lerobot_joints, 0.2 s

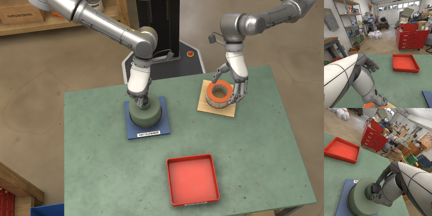R joints 112 53 -108 103 -105 72 -74, 625 -159 160, 0 0 -100, 87 -50 0, 19, tips 15 27 134, 17 75 135, 7 49 68, -11 46 60. L joints 63 54 -41 109 -130 83 -89, 660 124 188, 18 -42 -89, -92 -40 0, 85, tips 10 -1 134, 25 -102 136, 6 -102 135, -11 -102 132. Torso joints 692. Base. Camera 1233 -156 1236, -46 5 -89, 17 98 -4
{"right_j1.pos": 112.0, "right_j2.pos": 52.6, "right_j3.pos": -108.0, "right_j4.pos": 103.3, "right_j5.pos": -104.7, "right_j6.pos": 72.2, "right_j7.pos": -74.0, "right_grip.pos": 18, "right_thumb_x.pos": 14.6, "right_thumb_y.pos": 26.8, "right_thumb_z.pos": 134.1, "right_index_x.pos": 17.5, "right_index_y.pos": 74.9, "right_index_z.pos": 134.9, "right_middle_x.pos": 6.7, "right_middle_y.pos": 48.5, "right_middle_z.pos": 67.5, "right_ring_x.pos": -10.9, "right_ring_y.pos": 46.4, "right_ring_z.pos": 60.3, "left_j1.pos": 62.8, "left_j2.pos": 53.8, "left_j3.pos": -40.8, "left_j4.pos": 108.8, "left_j5.pos": -129.5, "left_j6.pos": 83.2, "left_j7.pos": -89.0, "left_grip.pos": 82, "left_thumb_x.pos": 10.4, "left_thumb_y.pos": -0.7, "left_thumb_z.pos": 133.6, "left_index_x.pos": 24.6, "left_index_y.pos": -101.5, "left_index_z.pos": 135.6, "left_middle_x.pos": 6.4, "left_middle_y.pos": -101.6, "left_middle_z.pos": 135.1, "left_ring_x.pos": -11.3, "left_ring_y.pos": -102.2, "left_ring_z.pos": 131.6, "t1.pos": 691.7, "forward.pos": 0.0, "left.pos": 0.0, "turn_left.pos": 0.0}

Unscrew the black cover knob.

{"right_j1.pos": 112.0, "right_j2.pos": 52.6, "right_j3.pos": -108.0, "right_j4.pos": 103.3, "right_j5.pos": -104.7, "right_j6.pos": 72.2, "right_j7.pos": -74.0, "right_grip.pos": 26, "right_thumb_x.pos": 13.2, "right_thumb_y.pos": 18.8, "right_thumb_z.pos": 133.1, "right_index_x.pos": 17.0, "right_index_y.pos": 83.0, "right_index_z.pos": 134.9, "right_middle_x.pos": 6.7, "right_middle_y.pos": 47.5, "right_middle_z.pos": 72.0, "right_ring_x.pos": -10.9, "right_ring_y.pos": 45.4, "right_ring_z.pos": 63.8, "left_j1.pos": 62.8, "left_j2.pos": 53.8, "left_j3.pos": -40.8, "left_j4.pos": 108.7, "left_j5.pos": -129.5, "left_j6.pos": 83.2, "left_j7.pos": -89.0, "left_grip.pos": 82, "left_thumb_x.pos": 10.1, "left_thumb_y.pos": -0.1, "left_thumb_z.pos": 134.1, "left_index_x.pos": 24.6, "left_index_y.pos": -101.7, "left_index_z.pos": 135.3, "left_middle_x.pos": 6.5, "left_middle_y.pos": -101.1, "left_middle_z.pos": 135.1, "left_ring_x.pos": -11.3, "left_ring_y.pos": -102.6, "left_ring_z.pos": 131.6, "t1.pos": 691.7, "forward.pos": 0.0, "left.pos": -0.1, "turn_left.pos": 0.0}
